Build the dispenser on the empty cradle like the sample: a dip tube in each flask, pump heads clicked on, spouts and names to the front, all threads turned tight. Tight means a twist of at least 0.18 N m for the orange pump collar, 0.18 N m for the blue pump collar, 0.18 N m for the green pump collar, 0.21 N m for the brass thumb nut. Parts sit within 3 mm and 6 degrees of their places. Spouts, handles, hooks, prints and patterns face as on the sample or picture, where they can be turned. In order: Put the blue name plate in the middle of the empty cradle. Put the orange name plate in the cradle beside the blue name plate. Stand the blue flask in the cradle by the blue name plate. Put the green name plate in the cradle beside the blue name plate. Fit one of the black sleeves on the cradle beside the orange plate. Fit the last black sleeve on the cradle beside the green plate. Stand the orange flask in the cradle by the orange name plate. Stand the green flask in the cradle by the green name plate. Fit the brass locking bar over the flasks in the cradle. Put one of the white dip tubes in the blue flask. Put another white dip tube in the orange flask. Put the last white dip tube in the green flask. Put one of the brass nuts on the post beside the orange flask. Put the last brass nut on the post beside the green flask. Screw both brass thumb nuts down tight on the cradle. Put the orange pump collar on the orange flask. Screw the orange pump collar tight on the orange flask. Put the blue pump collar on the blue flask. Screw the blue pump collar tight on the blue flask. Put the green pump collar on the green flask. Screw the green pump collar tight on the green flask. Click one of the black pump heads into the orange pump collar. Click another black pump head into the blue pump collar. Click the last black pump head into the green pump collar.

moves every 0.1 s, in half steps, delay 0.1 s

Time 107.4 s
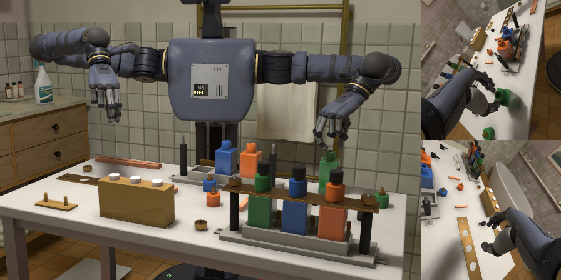C514 R433559559500600500537500407040t515519625i524574626m506574625r490540566l478539560e366519637 L576574543500600500594500535036t515479624i523427625m506428625r490460566l478461559e635535618

L499514504
L499522504
L499526504
L500524503
L500518500
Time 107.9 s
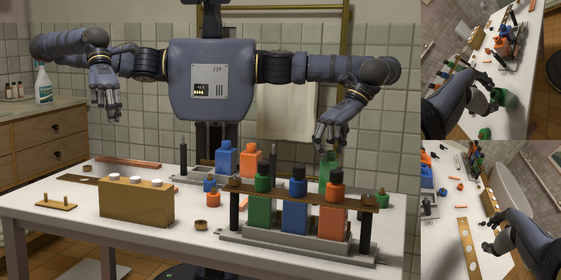C514 R433559559500600500537500407040t515519625i524574626m506574625r490540566l478539560e366519637 L576579544500600500594500535036t515479624i523427625m506428625r490460566l478461559e635535619

L500510500
L500504500
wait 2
Lt500497500i500503500m500503500
Lt500496500m500504500
hold
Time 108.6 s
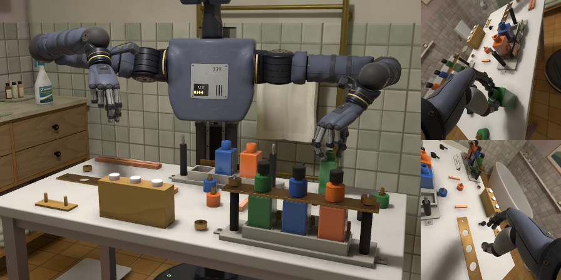C514 R433559559500600500537500407040t515519625i524574626m506574625r490540566l478539560e366519637 L576581543500600500594500535034t515478624i523428625m506429625r490460566l478461559e635535619

Lt500497500i500503500m500504500
Lt500497500i500503500m500504500
Lm500504500
Lt500497500i500503500m500504500
Lt500502500i500503500m500504500
Lm500504500
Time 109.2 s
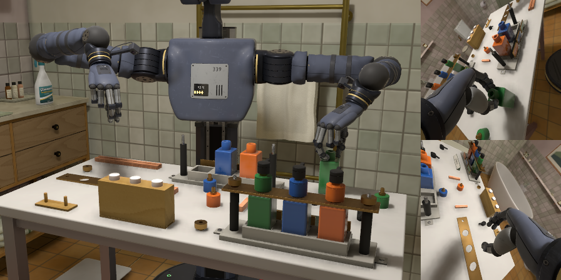C514 R433559559500600500537500407040t515519625i524574626m506574625r490540566l478539560e366519637 L576581543500600500594500535024t515473624i523433625m506436625r490460566l478461559e635535619

Li500503500m500504500
Li500503500m500504500
Li500503500m500499500
Li500503500
Li500504500
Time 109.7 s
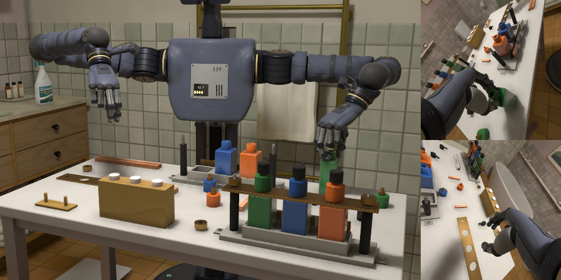C514 R433559559500600500537500407040t515519625i524574626m506574625r490540566l478539560e366519637 L576581543500600500594500535022t515476624i523437625m506440625r490460566l478461559e635535619

Lt500494499i500501499m500504499r500500499
Lt501488498i499503499m500507498r500500497l501500497
L502498501t501490498i500502499m500506498
L500484500t501491498i499504499r500500497
L497464500t501490498i499506498m500505498r500500497l501500498
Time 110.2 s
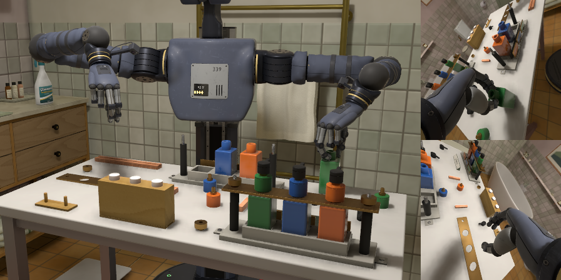C514 R433559559500600500537500407040t515519625i524574626m506574625r490540566l478539560e366519637 L576581544500600500594500535019t515473624i523438625m506441625r490460564l479461557e635535619

L487434503t500488497i499507498m500506498r500500497l501500498
R499500502 L477410507t501487497r500500497l500500498
L463404511t501485496i499508498m500507497r500500497l500500498
Re500502500 L450408514t501483495i499508497m499508496l500500498e490482471
L441412516502502501500t501482495i499509497m499509496r500499497l500499498
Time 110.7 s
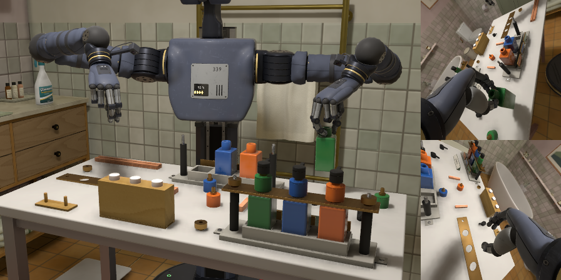C514 R433559559500600500537500407040t515519625i524574626m506574625r490540566l478539560e366519637 L571563545500600500594500535018t515473624i524438625m506441625r490460560l479461554e634534616

L432418517t501481495i498510497m499510496l500499498
L424428521
L420434522500502500500
L414440523r499499499l500499499
L410448525500502500500e465464448
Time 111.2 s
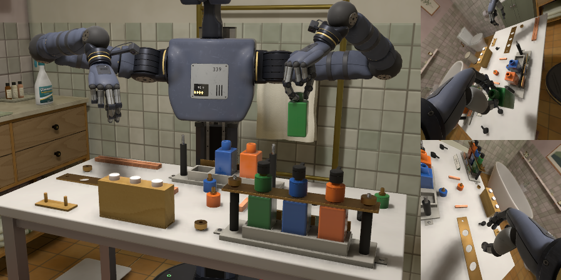C514 R433559559500600500537500407040t515519625i524574626m506574625r490540566l478539560e366520637 L552542550500600500594500533018t515473624i523438625m505442625r490460557l479460552e628528603

L405458525
L402466526500502500500r500498499l500499500
L400478527
L399490526499504502500
L400508527e445476453
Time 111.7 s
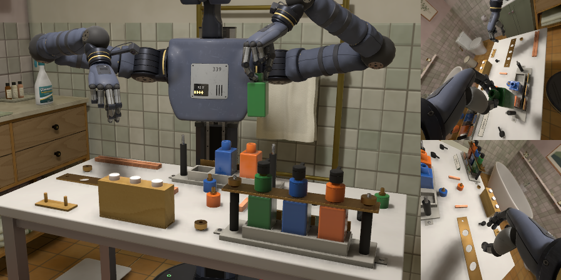C514 R433559559500600500537500407040t515519625i524574626m506574625r490540566l478539560e366519637 L526532557501600500595499532017t515473624i523438625m505442625r490458556l478458551e616518588

L403526527e444480457
L413548525502502501500e449494461
L427568520
L443584516
L457592511
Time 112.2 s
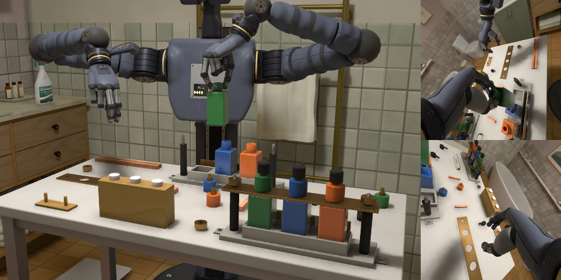C514 R433559559500600500537500407040t515519625i524574626m506574625r490540566l478539560e366520637 L501541563500600500596500530017t515473624i523438625m505442625r490457556l478458551e601515576

L474596507
L485594506499502502500e495538491
L493572502
L499546502
L502522501
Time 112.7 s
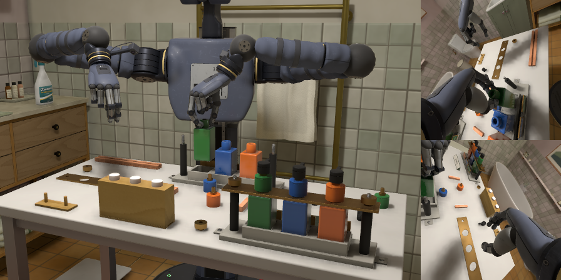C514 R433559559500600500537500407040t515519625i524574626m506574625r490540566l478539560e366519637 L494566565500600500596500529017t515473624i523438625m505442625r490457556l478458551e598525572

hold
hold
hold
hold
L500496500
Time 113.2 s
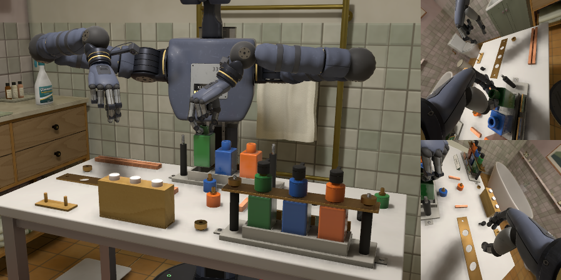C514 R433559559500600500537500407040t515519625i524574626m506574625r490540566l478539560e366519637 L494569565499600500596501529017t515473624i523438625m505442625r490457556l478458551e598527572

hold
hold
hold
L498502499500504500500
L497506497502508501500
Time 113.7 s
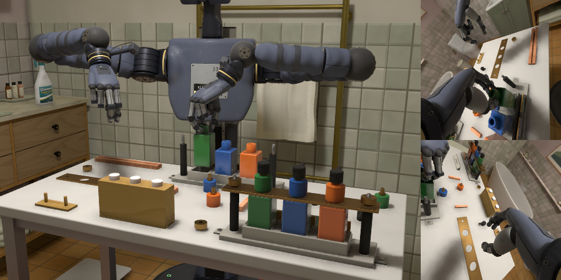C514 R433559559500600500537500407040t515519625i524574626m506574625r490540566l478539560e366519637 L494568565499600500596501529017t515473624i523438625m505442625r490457556l478458551e598526572

L497510497502508501500
L497510497502508501500
L498512499502506501500
L499514502
L499522502
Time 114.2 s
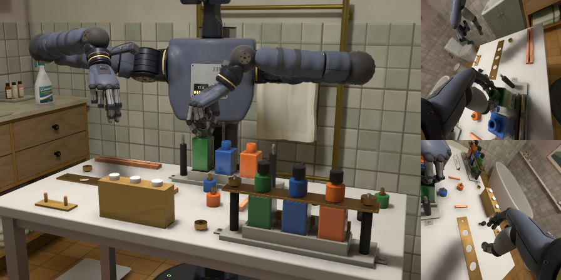C514 R433559559500600500537500407040t515519625i524574626m506574625r490540566l478539560e366519637 L493571565499600501598501522017t515473624i523438625m505442625r490457556l478458551e598529571

L500528500
L500526500
L502518501t500481494
L502508501
hold
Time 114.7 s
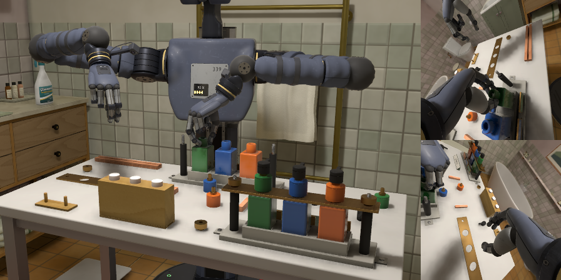C514 R433559559500600500537500407040t515519625i524574626m506574625r490540566l478539560e366519637 L493578565498600502598501522017t515473624i523438625m505442625r490457556l478458551e598533571

hold
Ri500502500m500499500
Rt500493501i498510502m499490495
Rt500482501i496521501m499478479
Rt500474499i495527498m499472460
Rt500476497i494522496m500480456
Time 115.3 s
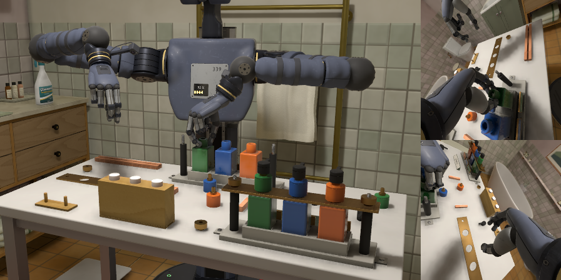C514 R433559559500600500537500407046t515512626i522584627m506563619r490540566l478539560e366519637 L493578565498600501598501522017t514472624i523438625m505442625r490457556l478458551e598533571

Ri496512497m500493473
Ri496504499m501499488
Ri498501500m501500496
Rm501499497
Rt500499500 L500500500t501487497i499507498m500507497
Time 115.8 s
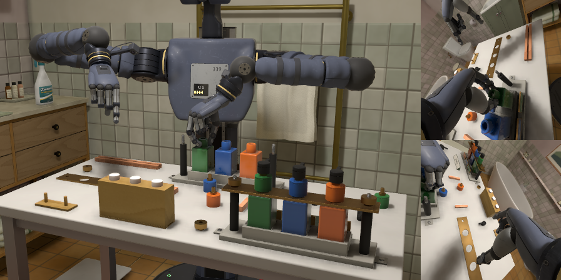C514 R433559559500600500537500407071t515489623i515606624m506544576r490540566l478539560e366519637 L493578565498600501598501522017t514472624i523438625m505442625r490457556l478458551e598533571

Lt500496499i500502499m500502499
Lt500501500i500499500m500499500
Lt500502500i500498500m500498500
Lt500503500i500497500m500497500
Lt500504500i500495500m500495500
Lt500503500i500495500m500492500r500501502l500500503
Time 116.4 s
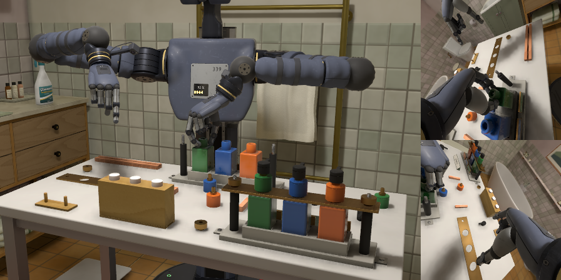C514 R433559559500600500537500407072t515488623i515606624m506544574r490540566l478539560e366519637 L493578565498600501598501522023t515475624i523435625m505439625r490457556l478458551e598533571

Lt500499500r500502506l501502505
Li500499500m501495500r500501505l501503506
Lr500503504l500502503
Lr500502503l500500502
Lr500501503l500500502
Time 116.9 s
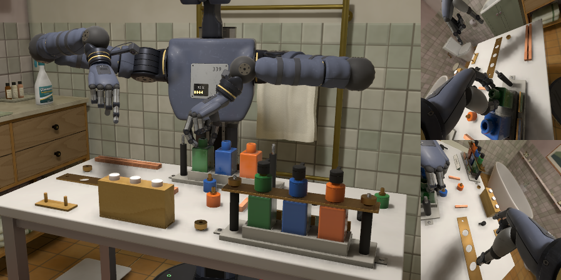C514 R433559559500600500537500407072t515488623i515606624m506544574r490540566l478539560e366519637 L493578565498600501598501522029t515475624i523431625m506431625r490460562l478461557e598533571

L500494500r500500502
L500480500r500500502
L500466500r500500502l501500501
L499460502497500497500
L499464502r500499501e496470499
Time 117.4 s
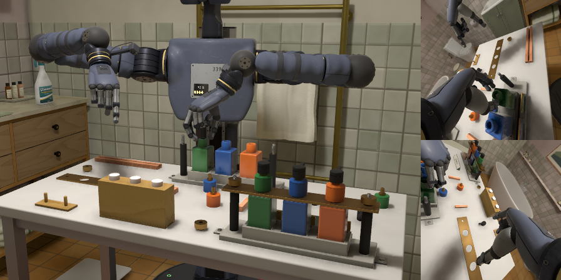C514 R433559559500600500537500407072t515488623i515606624m506544574r490540566l478539560e366519637 L493573565499600501598501522029t515475624i523431625m506431625r490461565l479461559e598531571

L499478502e497480500
L500494500
hold
hold
hold
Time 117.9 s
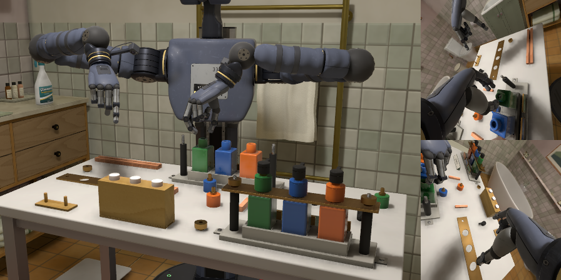C514 R433559559500600500537500407072t515488623i515606624m506544574r490540566l478539560e366520637 L493569565500600500598500522029t515475624i523431625m506431625r490460566l479460559e597527571

hold
hold
L499502502
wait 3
Lt500501501i500497501m500501500
Lt500510502i499488502m499510494
Lt500523501i496475501m499524475
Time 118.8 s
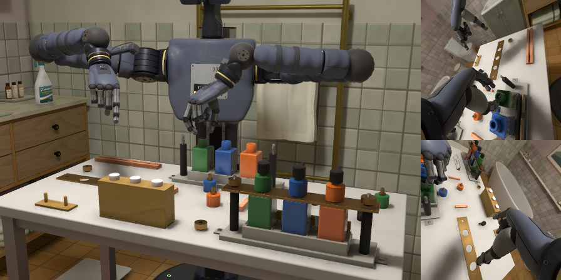C514 R433559559500600500537500407072t515488623i515606624m506544574r490540566l478539560e366520637 L493569565500600500598500522030t515476625i523430626m506431625r490460566l479460559e597527571

Lt500531499i495469498m499523460
Lt500528497i494475496m501514463
Li495486497m501504476
hold
Lm500501494
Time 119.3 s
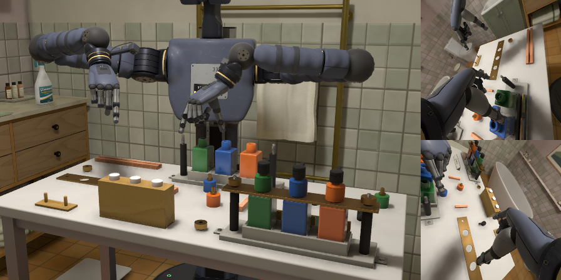C514 R433559559500600500537500407072t515488623i515606624m506544574r490540566l478539560e366520637 L493569565500600500598500522070t515511623i516395624m506457580r490460566l479460559e597527571

Lm500499496
R499502502t500510502i500491502 L498498499t501497501i500510502m500499497
R492510504500504500500t500516501i500483500 L489496494498492499500t501489501i500517499
R481522508500512500500t500516498i500484498 L475492487498480499500t500489501i499516497
R462540515500522500500t500512494i500488492 L449488474500460500500t500488500i500513490
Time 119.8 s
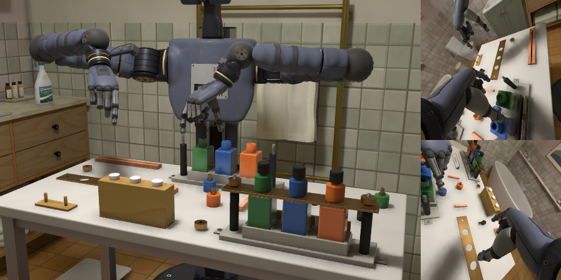C514 R432561560500600500534500406054t515499624i515593625m506544574r490540566l478539560e366520638 L491569564500600500596500526058t515505625i515408625m506456575r490460566l479460559e596527571

R444558521500530500500t500510488i500495492 L428488462500444500500t500491496i500506492
R436568525500536500500t500503495i500496493 L413502455500436500500t500489490i500504493
R434572527500538500500t500504493i500496493 L410518452500432500500t500490491i500501500
R434572527500538500500t500503497i500497498 L419542454500434500500t500492499i500506498m500500498r500500499l500500499e380498477
R436572528500538500500t500508496i500493499m500500498r500500498l501501498 L429562460497442500500t500500498i500502496m500500499r500499500l500501500e389516484
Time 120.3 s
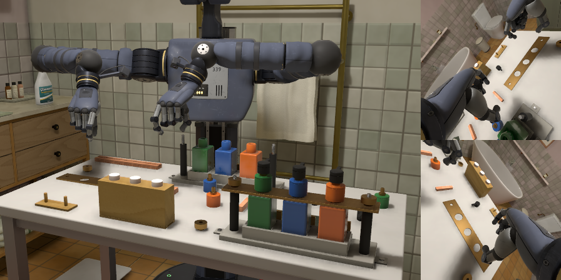C514 R416578566500600500504500400037t515511614i515581613m506544574r490540566l478539560e362528650 L471570553500600501569499573037t515489616i515417616m506456575r490460566l479460559e572522563

R436572528499538502500t500502499i500499499m499500500r499500500l501500500 L444582470497456500500t500499496i500499500r500500501e409532491
R434570527499538502500t500505500i500494498m500500498r500500499l501501499 L461596478500468500500t500495496i500502501m500500499r500500499l500500499
R439568525500538500500t500508499i501492497m500500497r500500497l500500497 L476602485500478500500t499501497i500499499m500500501r500500501l500500501
R444562524500534500500t500499500i500501500m500500501r500500501l500500501 L486598491497488500500t499500501i500502499r500500499
R458546517500524500500t500495498i499506499 L494576495497494500500t500496500i501506498m500500499r500500498l500500499
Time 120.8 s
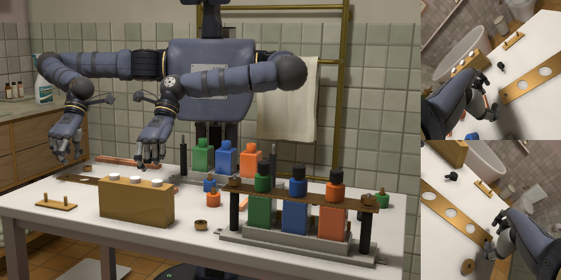C514 R399597573500600499469500405023t515520612i516573611m506544571r490540564l479539557e362535663 L459594546500600501541499591032t515486613i515421613m506456573r490460566l479461559e550531560

R474528510500516500500i499508500r500500502l500500502 L498550499t500501497i500499498m500500501r499500500l501500500e492522501
R488512506t500496499r500500501e500500500 L500524500t500498499i500501499m500500499r499500500e497508500
R497504503502502501500 Lt501495498i501504498m500500498r500499498l500499498
Lt500502499i500498500m500500501r500500501l500500501
Lt500503498m500500501l500500501
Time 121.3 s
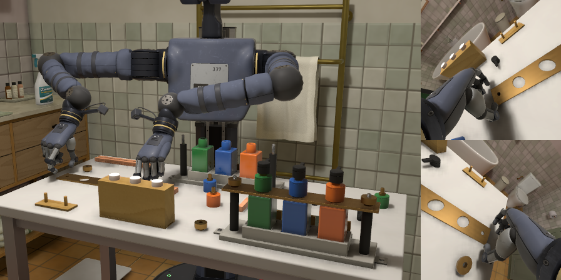C514 R394602575500600500459500409034t515513610i515581611m506543574r490540566l479539559e362536666 L458603546500600500540500592027t515482612i516425611m506456572r490459564l479460558e547538560

Lr500500502
hold
hold
R501498498
hold
hold
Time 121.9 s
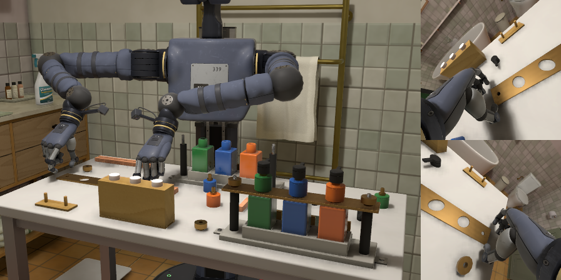C514 R394602575500600500459500409034t515513610i515581611m506543574r490540566l479539559e362536665 L458603546500600500540500592034t515487610i516420611m506456574r490460566l479461560e547538560

hold
R500506500 L502506501
R501514498 L503512503502500501500
R501520498 L502518504
R500522500 L503520503
R500522500 L503520503
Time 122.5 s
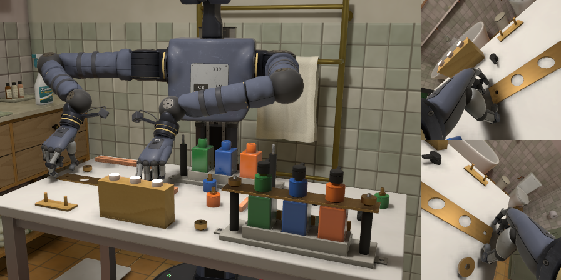C514 R394606575500600500459500409034t515513610i515581611m506543574r490540566l479539559e362536664 L459606546500600500540500592034t515487610i516420611m506456574r490460566l479461560e548539560

R500518500 L502516501
R500510500 Li500499500
hold
hold
Rt501504497i501496497 Lt501497497i500504497
Rt501505497i501495497 L500508500t501496497i501505497
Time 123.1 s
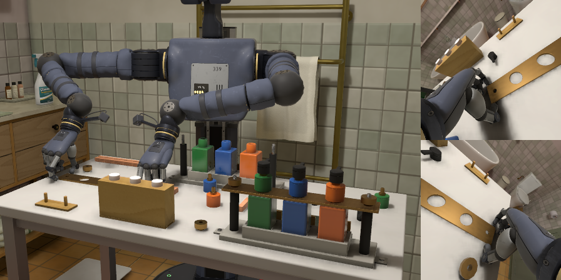C514 R394608575500600499459499409034t515513610i515581611m506543574r490540566l479539559e362536663 L459608547499600500540500592034t515486610i515419610m506456574r490460566l479461560e548541561

R500506500500498500500i501495497 Lt501496497
R500502500t500499500i501496499 Lt501496499i501504499
Rt501500500i500499500 Lt501500500i500501500
Rt501505499i501496499m500500499r500500499 Lt500496499i500504499m500500499r500500499l500500499
Rm500500497r500501498l500500498 Lm500500498r500500498l500500498
Rt500506499i500496499r500500497 Li501504499m500500497r500500497l501500497
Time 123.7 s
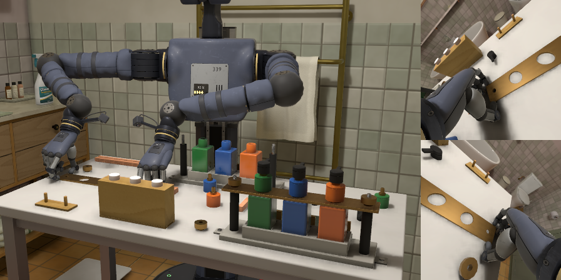C514 R394609575500600500460500408027t516517607i516575608m506544574r490540566l478539559e362536663 L459609547500600500540500592027t516482606i516424607m506456574r490459566l478461559e548542561

R500498500i500496499m500500497l501500497 Lm500500497
Rr500500498 L500498500r500500498
R500498500 Ll500499499
R500498500i501495499m500500499r500501498l500501499 L498498499
R500496500t501506499i501494499m500500498 L501496498t500496499i500505499m500500499r500499499
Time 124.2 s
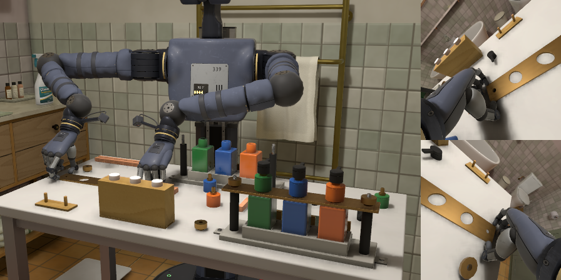C514 R394608575500600500460499408026t516518607i516576608m506544570r490540562l479539556e362536663 L459608547500600500540500592027t516481606i517424607m506456570r490460562l479460556e548541561

hold
R501496498t500508498i501493498m500500498r500501498l500500499 L500496500t500494499i500507499m500500498r500499498l500500499
L500496500
R502494501t500509497i501491497m500501498r500501498l500500498 L500496500t500493498i501508498m500500498r500500498l500500498
R502494501 L500494500t501491498i502509497m500500498
